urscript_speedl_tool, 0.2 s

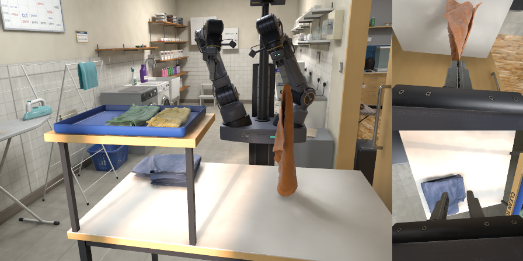R 69 143 1398, -6 97 -25, -20 -26 -94, 33. L 345 146 1228, 33 94 -8, 22 0 98, 2. Base. Camera 1415, -1 27 96, 100 3 0

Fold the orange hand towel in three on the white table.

speedl(in_tool([0.000, 0.000, 0.000, 0.00, 0.00, 0.00]), a=5) # right
rq_move(178) # right
speedl(in_tool([0.000, 0.000, 0.000, 0.00, 0.00, 0.00]), a=5) # left
rq_move(247) # left
set_base([0.000, 0.000, 0.00])
